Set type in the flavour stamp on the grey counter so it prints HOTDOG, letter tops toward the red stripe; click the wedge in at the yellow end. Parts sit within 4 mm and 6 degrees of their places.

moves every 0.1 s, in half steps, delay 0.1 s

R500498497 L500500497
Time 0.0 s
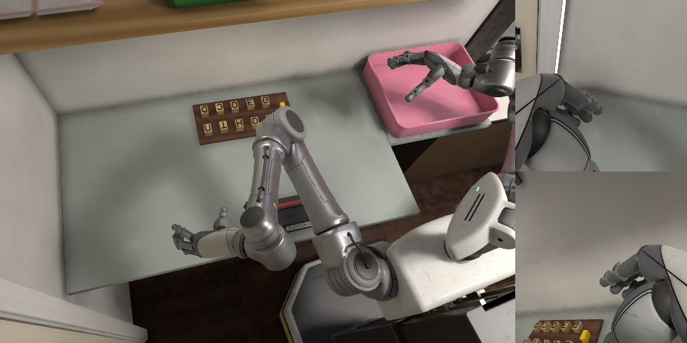C564 R616702424416550480477500597104t509490633i525612635m507613635r489613631e730732420 L484724326471567568588492546103t509510633i525388635m506387635r489387631e533708381

B500505502
B499518508
L496500495 B497534514
B496546519
B496550521
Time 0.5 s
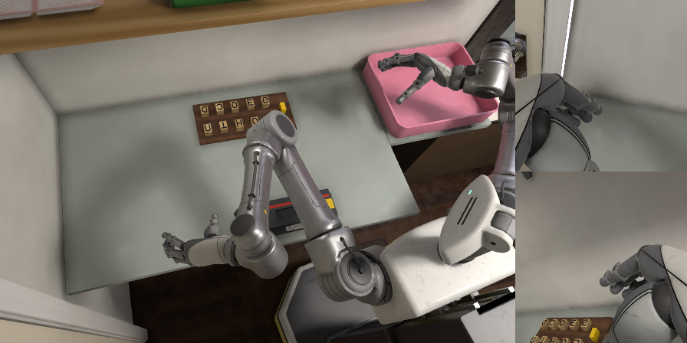C564 R601702418417550477474501596104t509490633i525612635m507613635r489613631e714732419 L472724316468567567587492549103t509510633i525388635m506387635r489387631e519709372

B497545519
B498532513
B499515506
hold
hold
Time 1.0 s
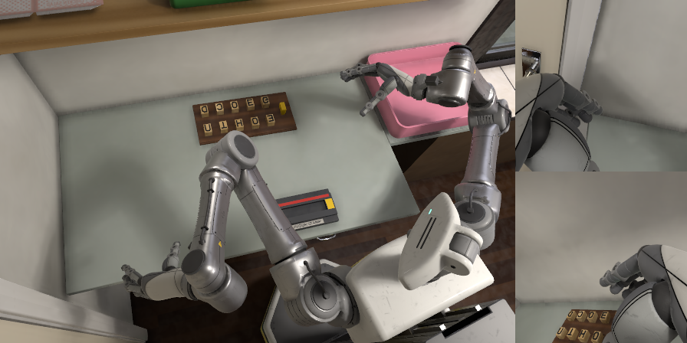C564 R583702411418551474470500595104t509490633i525612635m507613635r489613631e698732415 L459724304466567566585492552103t509510633i525388635m506387635r489387631e504708362

hold
hold
hold
hold
hold
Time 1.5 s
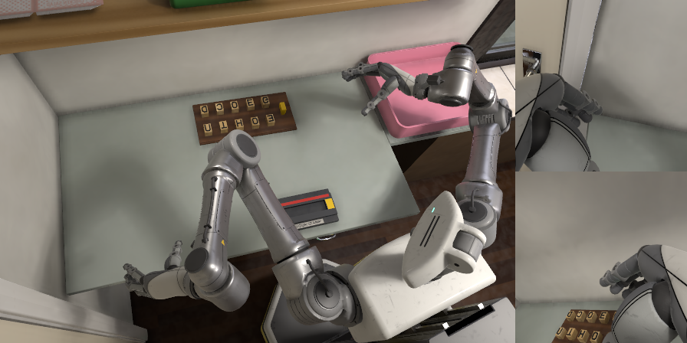C564 R583702411418551474470501595104t509490633i525612635m507613635r489613631e697732416 L458724303466567566585492553103t509510633i525388635m506387635r489387631e504708362

hold
Ri499500500m500493500r500498500
Ri496500500m499472494r499479500
Ri493500500m499446474r499445485
Ri493500499m500445451r500437458
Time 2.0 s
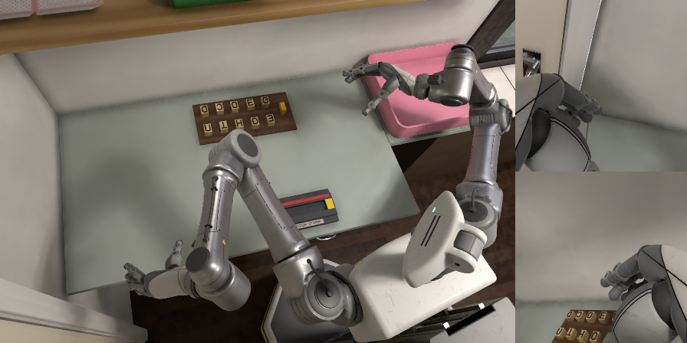C564 R583702411418550474470501595096t509490633i522612635m506592632r488599632e697732416 L459724304466567566585492553103t509510633i525388635m506387635r489387631e504708362

Rm501467458r501457444
Ri498502499m501490477r502485458
Rm501498492
Rm500499494r501500494
R497500500502500499500t501504501i499500500 L498500494
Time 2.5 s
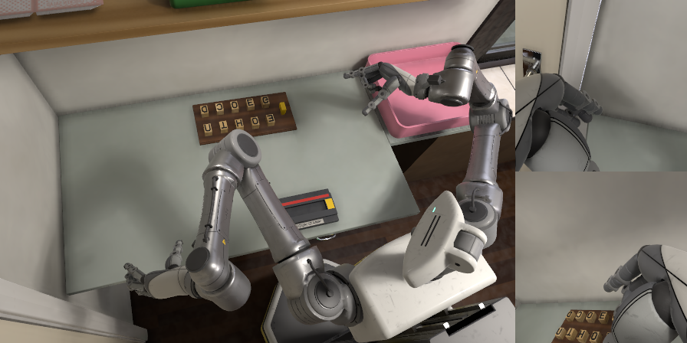C564 R583702411418550474470501595072t509490633i517609635m507547583r490543573e697732416 L459724304466567566585492553103t509510633i525388635m506387635r489387631e504708362

R485514507504500492500t501507501i500496500 L486500480e494480492
R470530517506502482500t502509500i500493500 L472498463e485452479
R455544527508502472500t501510500i500491500 L462498451e481430469
R446554535510502465500t502510500i500491500 L457500445e481422461
R441560542512502461500t502510500i500490500 L454500442e481416453
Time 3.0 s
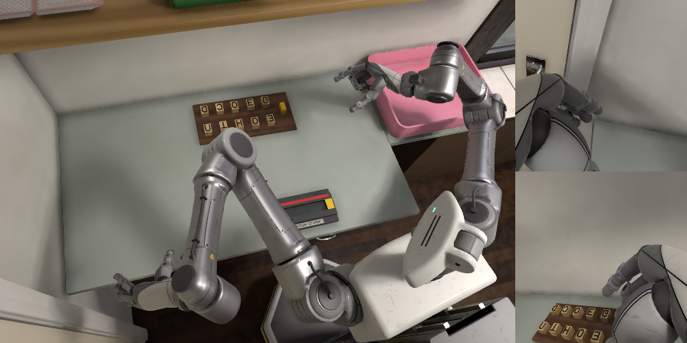C564 R575711417428565477471501596053t511503634i516599636m506547581r490543571e689728419 L452724295466567566585491552103t509510633i525388635m506387635r489387631e499695355

R441562542512504461500t502511500i500489500 L454498439e480420449
R440562540512504461500t502511500i500489500 L455498441e470448449
R440562540512504461500t502511500i500489500 L458498444e461476454
R438564541512504461500t500502500i500498500 L459498448
R438564541512504461500t500506499i500493499m500500498r500500498 L466498456
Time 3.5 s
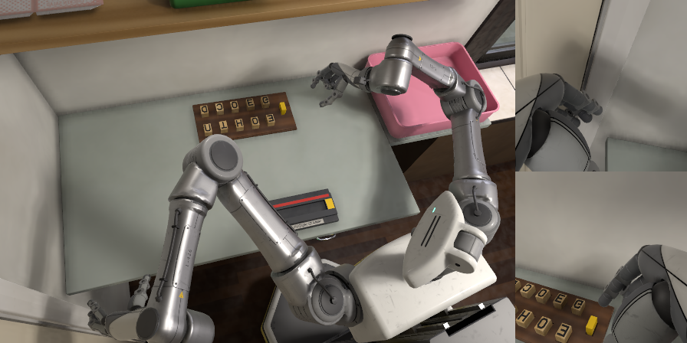C564 R562727427451586485473501596031t513518634i516583636m506547580r490543571e673723423 L441724282466567566585491552103t509510633i525388635m506387635r489387631e492682343

R440564540512504461500t500498500i500497500m500501500r499500500 L481498471
R441564542513502463500t500502500 L495498488
R442566543513502463500i500498500m500500501r500500501
R442566543512504461500t500508500i500492499m500500498r500500499
R440564540510504463500t500501500i500501500m500499500r501500500
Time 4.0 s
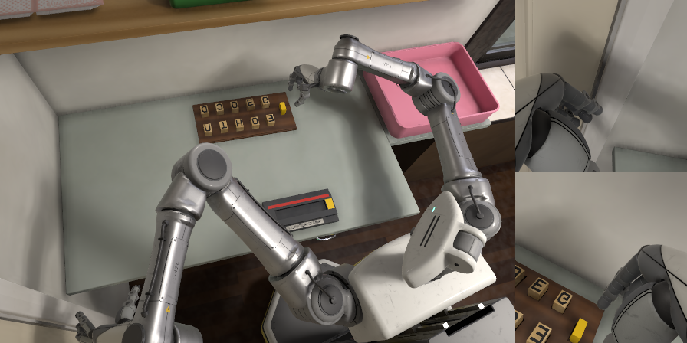C564 R546747440486599495475501597025t514521634i516578635m507547580r489543571e644717423 L437724278466567566585492553103t509510633i525388635m506387635r489387631e487681337

R438564539512502464500t500500501i500503500m500500501e391502476
R440566540513502463500t500498500r500500501e386506467
R443566540513502463500
R451554536511502470500
R464542525508502478500
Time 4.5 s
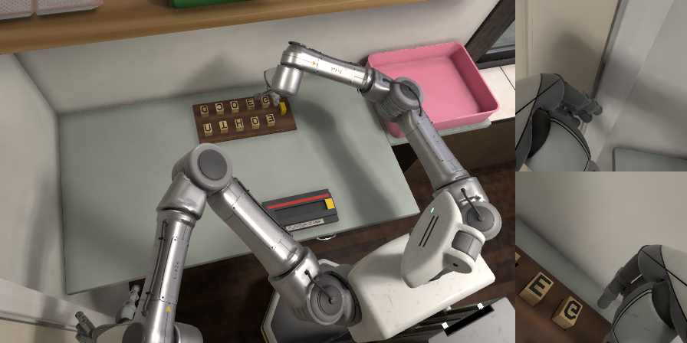C564 R532763450519598503477501597026t514521634i517581635m507547580r489543572e616717414 L437724278466567566585492553103t509510633i525388635m506387635r489387631e487682337

R482522513505502488500
R495506504
hold
hold
hold
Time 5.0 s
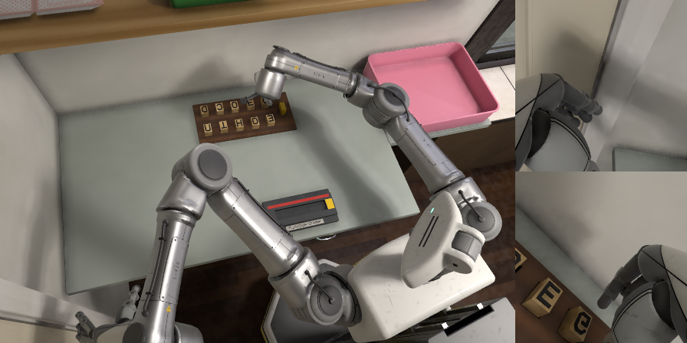C564 R530766452525597505478500597027t514521634i517581635m507547581r489543572e610718411 L438724278466567566585492553103t509510633i525388635m506387635r489387631e487682337

hold
L503496497
R503496497
hold
L503498497
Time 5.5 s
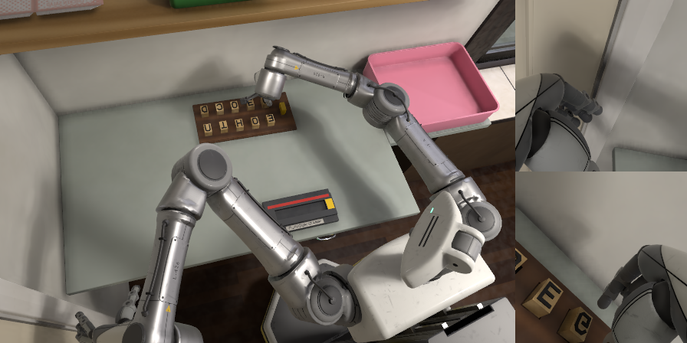C564 R529766452524597505478500597027t514521634i517581635m507547581r489543572e610718411 L437724277466567566585492553103t509510633i525388635m506387635r489387631e487682337

R503498497
hold
R501508502
R499522508
R499532511
R501530507
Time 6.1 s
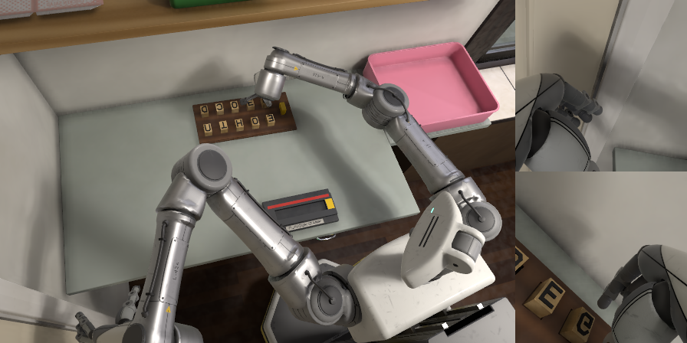C564 R529769453525597505478500597027t514521634i517581635m507547581r489543572e609720411 L437724277466567566585492553103t509510633i525388635m506387635r489387631e487682337

R501522502t501504500i500497500
R503512497t501505500i500496500
R503506497t501505500i500496500
Rt501504500i500496500
Ri500496500
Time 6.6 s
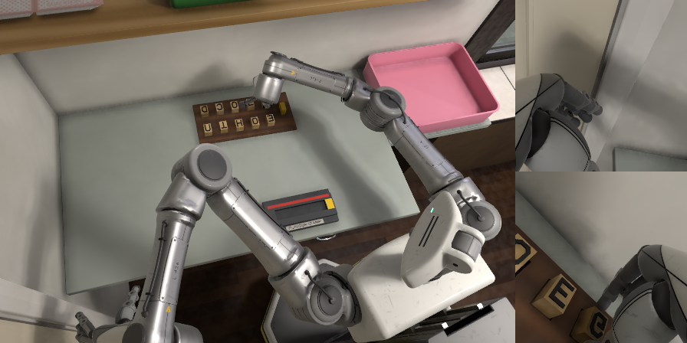C564 R529774454525597505478500597020t514526634i517578635m507547580r489543572e609722411 L437724277466567566585492553103t509510633i525388635m506387635r489387631e487682337

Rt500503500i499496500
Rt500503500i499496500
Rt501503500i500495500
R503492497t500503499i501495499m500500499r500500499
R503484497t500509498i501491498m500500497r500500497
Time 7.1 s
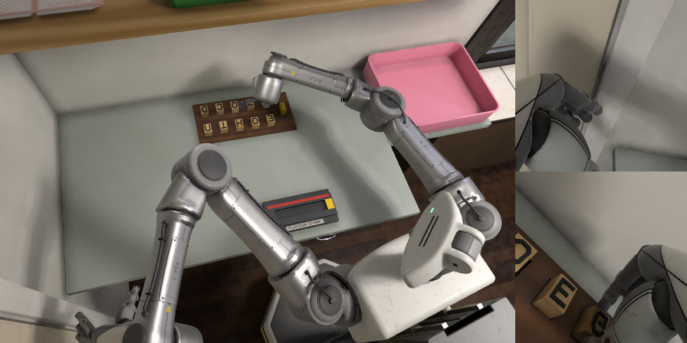C564 R529774454524597505478500597016t515528634i516574636m507547580r489543572e609721411 L437724277466567566585492553103t509510633i525388635m506387635r489387631e487682337

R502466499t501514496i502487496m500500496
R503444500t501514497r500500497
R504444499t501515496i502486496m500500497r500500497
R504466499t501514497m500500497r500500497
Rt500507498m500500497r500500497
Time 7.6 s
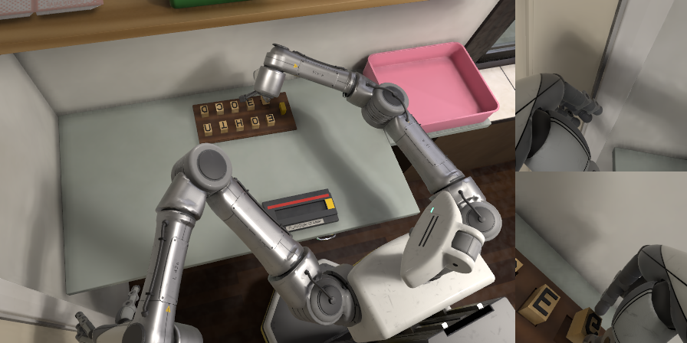C564 R529764454524597506478500597000t517540631i518562632m507547575r489543567e609716410 L437724277466567566585492553103t509510633i525388635m506387635r489387631e487682337

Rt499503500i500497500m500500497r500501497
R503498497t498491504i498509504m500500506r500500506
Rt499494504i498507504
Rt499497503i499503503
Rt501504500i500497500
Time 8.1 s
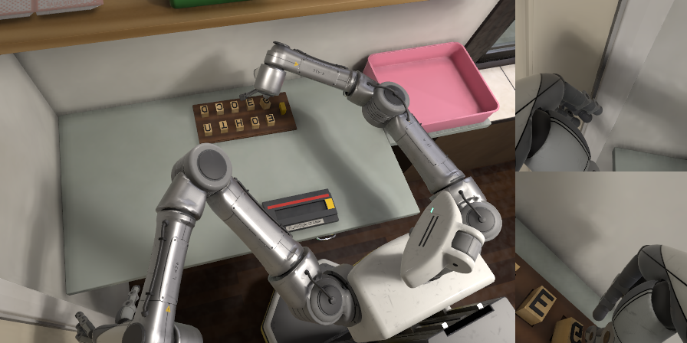C564 R529764454524597505478500597003t516537634i517565635m507547578r489543570e609716410 L437724277466567566585492553103t509510633i525388635m506387635r489387631e487682337

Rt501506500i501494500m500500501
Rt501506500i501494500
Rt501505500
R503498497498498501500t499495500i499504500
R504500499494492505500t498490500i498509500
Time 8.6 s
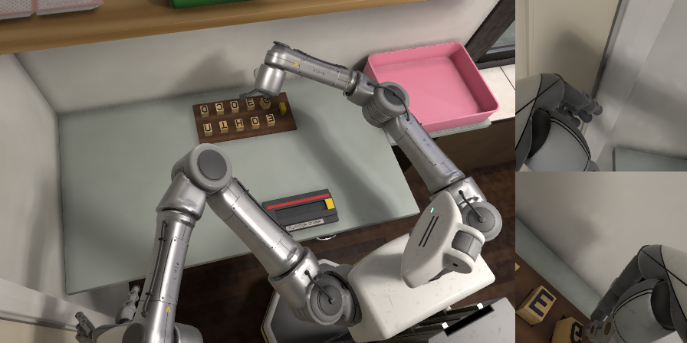C564 R529764454524597505478500597000t517543635i518559636m507547580r489543571e609716410 L437724277466567566585492553103t509510633i525388635m506387635r489387631e487682337

R506502500488488507500t498487500i499512500
R507504502485484510500t498488500i499512500
R506506500483482511500t498488500i500512500
R507506502482482513500t499490500i500510500
R506508500482482513500
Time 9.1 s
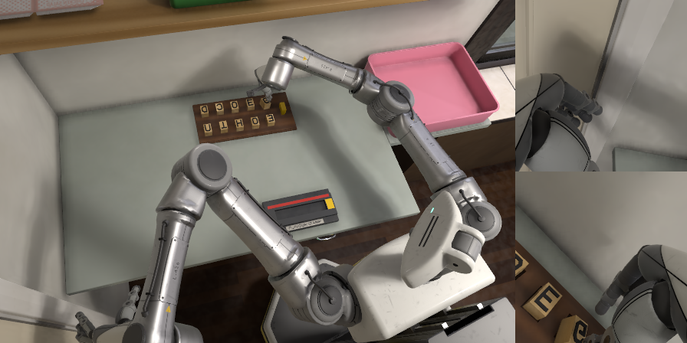C564 R529765454518598498467508594017t515527635i516574636m507547580r489543571e615718414 L437724277466567566585492553103t509510633i525388635m506387635r489387631e487682337

R507510502486486512500
R506512498491490508500
R506514498495494504500
R503516497497498503500
R502522496
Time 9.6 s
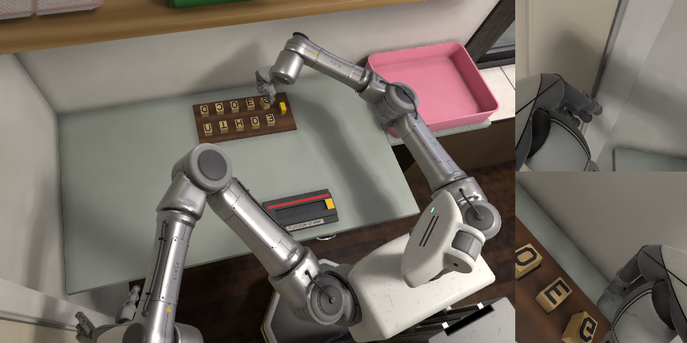C564 R529769454512599489455515588026t514521635i517580636m507547580r489543571e620724416 L437724277466567566585492553103t509510633i525388635m506387635r489387631e487682337

R500522494t501507500i499496500
R500514494t502509500i500494500
R502506496i500494500
Rt501506500i500493500
Rt500500499i500493500
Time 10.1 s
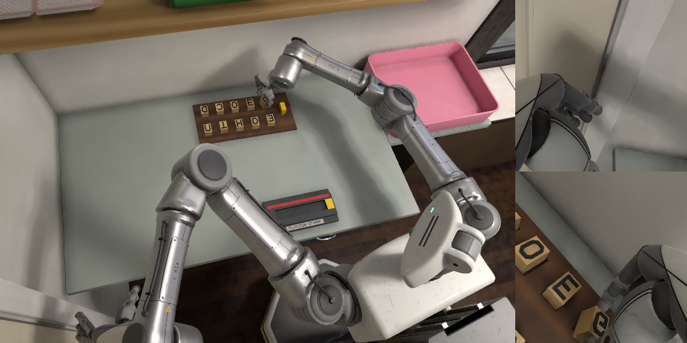C564 R529773453511599488456515588016t515529635i516576636m507547580r489543571e620726416 L437724277466567566585492553103t509510633i525388635m506387635r489387631e487682337

Rt500505499i500495499
Rt501511497i501491497m500500497r500500497
Rt502518496i502487496
R503494497t501516495m500500496r500500497
R503486497t501516496i502486496m500500497r500500497
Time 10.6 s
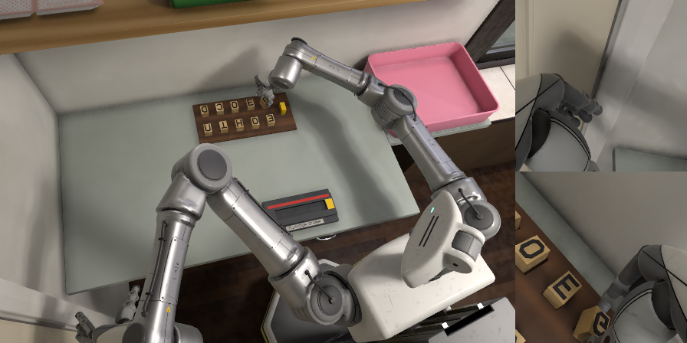C564 R529773453511599488456515588014t515530634i516573636m507547578r489543569e620726416 L437724277466567566585492553103t509510633i525388635m506387635r489387631e487682337

R503468497t501515496i502485496m500500497r500500497
R502446499t501515496m500500497r500500497
R503436495499504498500t501515496m500500497r500501497
R506450485497512497500t501515496m500500497r500501497
R506470482497516497500t501515496m500500497r500501497
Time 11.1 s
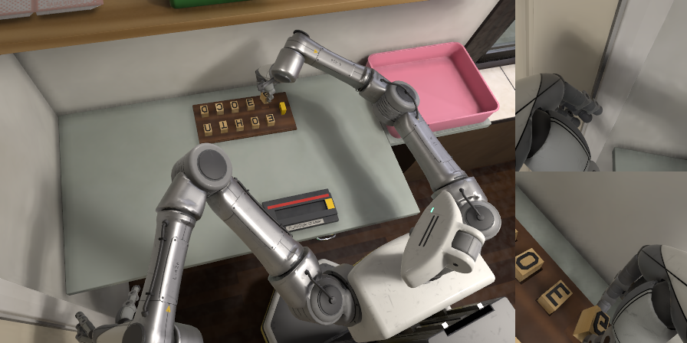C564 R529764452511599488456516589013t515530634i517573635m507547573r489544565e619720416 L437724277466567566585492553103t509510633i525388635m506387635r489387631e487682337

R503488487t501515496m500500497r500501497
Rt501515496m500500497
Rt501515496m500501498r500501499
Rt501515496r500502499
Rt501515496m500501499
Rt501515496
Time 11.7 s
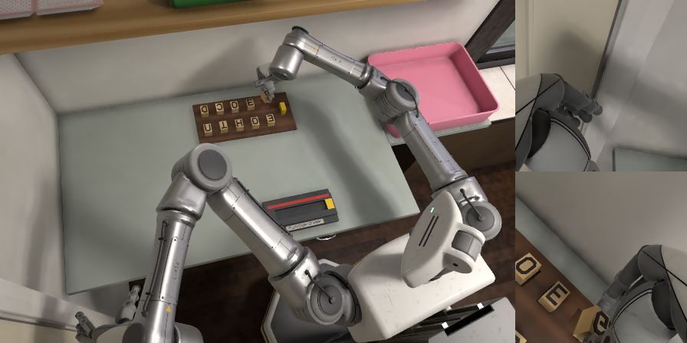C564 R529760450512598486463517591014t515530634i517573635m507548568r489547560e618718415 L437724277466567566585492553103t509510633i525388635m506387635r489387631e487682337

R506498498t501515496
Rt501515496
Rt501515496
Rt501515496
Rt501515496
R503496497498502501500t501515496
R503490485496514498500t501515496
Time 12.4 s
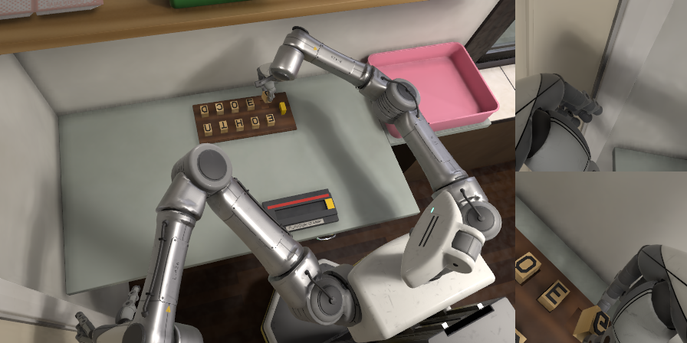C564 R529760450512598486463517591014t515530634i517573635m507548568r489547560e618718415 L437724277466567566585492553103t509510633i525388635m506387635r489387631e487682337

R506484469493530495500t501515496
R506482458491538495500t501515496
R508482457491540495500t501515496e469494485
R508484457489540496500t501515496
R508486457489540496500t501515496
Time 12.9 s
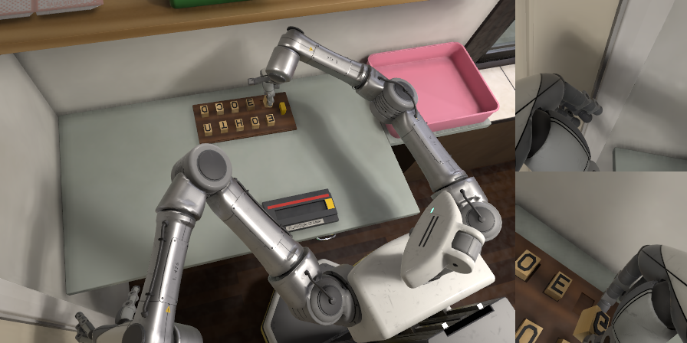C564 R530757442509597476490524596014t515530634i517573635m507548568r489547560e613715413 L437724277466567566585492553103t509510633i525388635m506387635r489387631e487682337

R508488457489540496500t501515496
R508488457489540496500t501515496e477480485
R508488457490540498500t501515496e484472487
R510488455490540498500t501515496e490468488
R512490456490540498500t501515496e494472490
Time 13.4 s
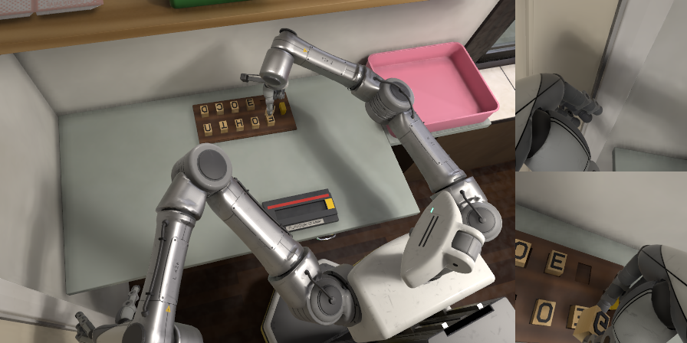C564 R531755432502594467521532592014t515530634i517573635m507548568r489547560e611711411 L437724277466567566585492553103t509510633i525388635m506387635r489387631e487682337

R511490457492540499500t501515496e495474491
R511490457492540499500t501515496e498472491
R511492454492540499500t501515496e496474493
R511492454493542501500t501515496e500476494
R510494453493542501500t501515496e498476494
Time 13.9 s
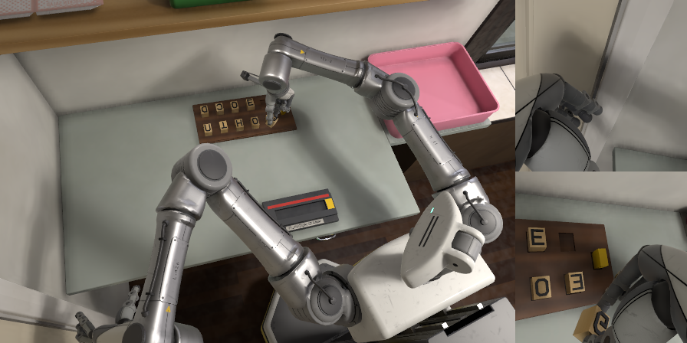C564 R533753420489592462552538577014t515530634i517573635m507548568r489547560e611704409 L437724277466567566585492553103t509510633i525388635m506387635r489387631e487682337

R510494453494540500500t501515496e501472492
R510494453494540500500t501515496e501470492
R510494453494540500500t501515496e499468490
R510496453493542498500t501515496e498468488
R511496454495542497500t501515496e498480491
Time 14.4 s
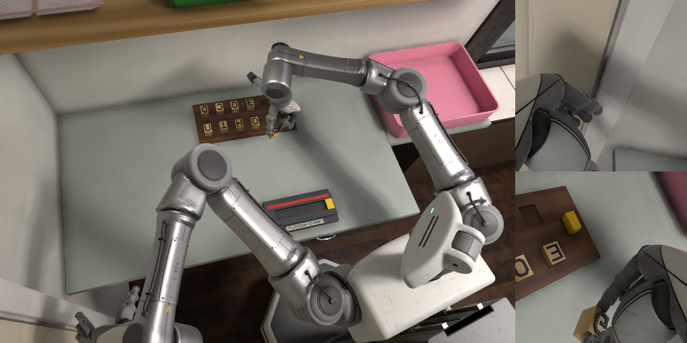C564 R534752408475590466577540549014t515530634i517573635m507548568r489547560e613694407 L437724277466567566585492553103t509510633i525388635m506387635r489387631e487682337

R510496453496542495500t501515496
R510498453497540497500t501515496
R509498451496540495500t501515496
R510500453496540495500t501515496
R509500451495540494500t501515496
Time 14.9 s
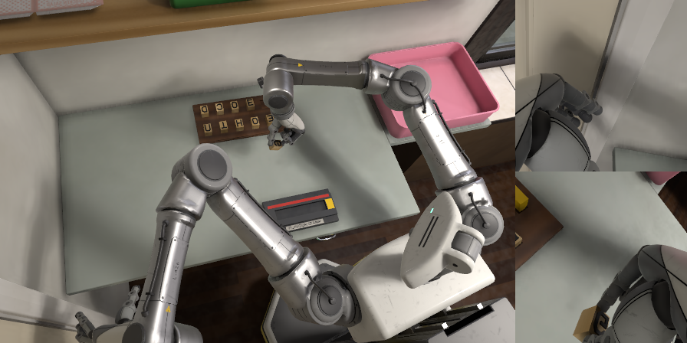C564 R536751396467591474591538516014t515530634i517573635m507548568r489547560e613693407 L437724277466567566585492553103t509510633i525388635m506387635r489387631e487682337

R507500452495540494500t501515496
R507502452495540494500t501515496
R507502452496540493500t501515496
R507502452495540491500t501515496
R507502452492540491500t501515496
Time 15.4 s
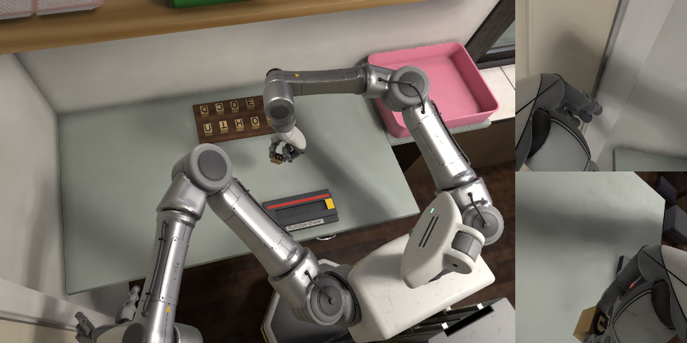C564 R537752386464592484593533485014t515530634i517573635m507548568r489547560e613694407 L437724277466567566585492553103t509510633i525388635m506387635r489387631e487682337

R508504454492540491500t501515496
R507506455492540491500t501515496
R507506455492540491500t501515496
R507506455491538492500t500515496
R507506455489538493500t500515496
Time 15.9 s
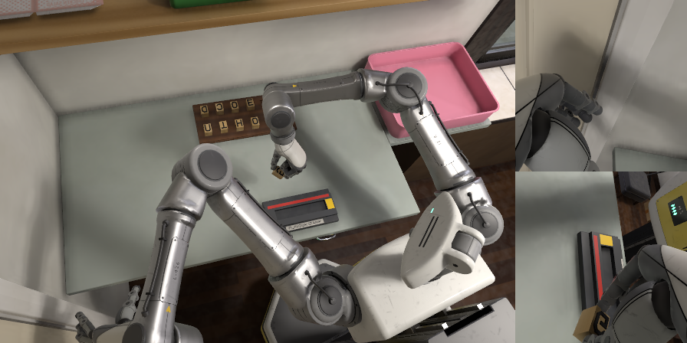C564 R538754373469595492583523449014t515530634i517573635m507548568r489547560e612696408 L437724277466567566585492553103t509510633i525388635m506387635r489387631e487682337

R507506455488538492500t500515496
R506508458488540492500t500515496
R506510458486540493500t500515496
R506510458486538493500t500515496
R506510458486538493500t500515496
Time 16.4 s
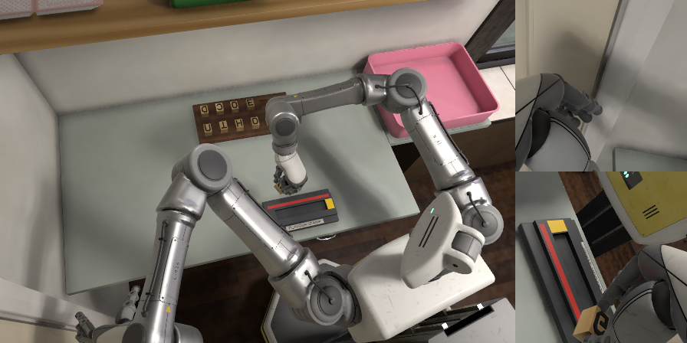C564 R539756363473596493561511422014t515530634i517573635m507548568r489547560e614699410 L437724277466567566585492553103t509510633i525388635m506387635r489387631e487682337

R506512458485538494500t500515496
R508514460485538497500t500515496
R508516460485538497500t500515496
R507518465487532497500t500515496
R505520472489526499500t500515496
